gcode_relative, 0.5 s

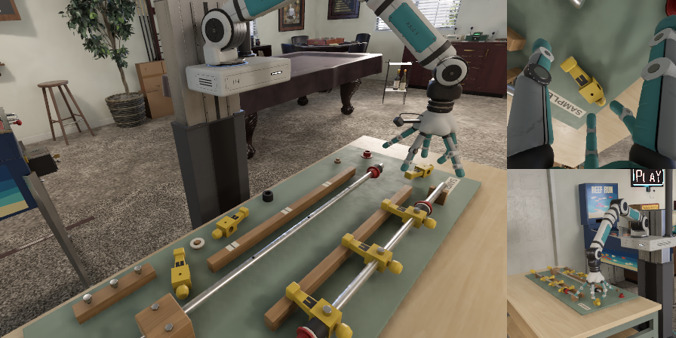R 653 260 66, 0 0 -100, 24 97 0, 103, tips 0 -97 144, 113 -37 129, 24 33 147, -24 33 147, -112 -36 130. Base. Camera 865 -600 452, -67 58 -47, 67 74 -6

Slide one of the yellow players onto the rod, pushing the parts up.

G91 G1 X-0.3 Y0.8 Z-25.6
